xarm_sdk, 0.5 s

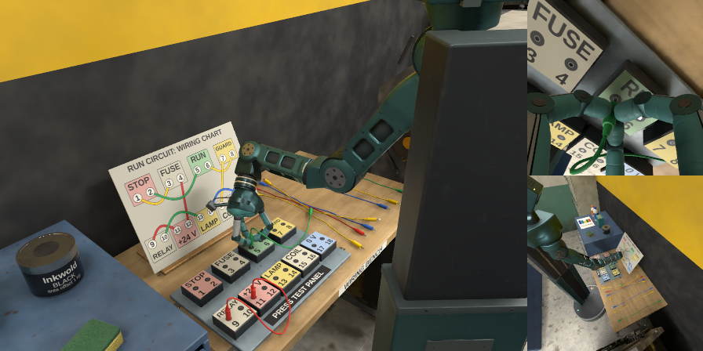R 233 384 56, -17 -9 -98, 85 -52 -10, 7, tips 0 -13 136, 7 4 133, -12 7 135. Base. Camera -655 310 757, 87 3 -48, 1 -100 -4
arm.set_servo_cartesian([232.6, 384.2, 55.9, -173.9, 9.6, 59.7])
arm.set_gripper_position(42)
arm.move_thumb(0.0, -13.4, 135.9)
arm.move_index(7.4, 4.3, 133.3)
arm.move_middle(-11.9, 6.9, 134.8)
base.move(0.0, 0.0, 0.0)

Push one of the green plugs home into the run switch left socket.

arm.set_servo_cartesian([233.1, 385.6, 49.9, -174.0, 9.6, 59.7])
arm.set_gripper_position(0)
arm.move_thumb(0.0, -6.6, 131.4)
arm.move_index(3.0, 1.8, 130.9)
arm.move_middle(-3.6, 1.0, 128.2)
base.move(-0.1, 0.0, 0.0)
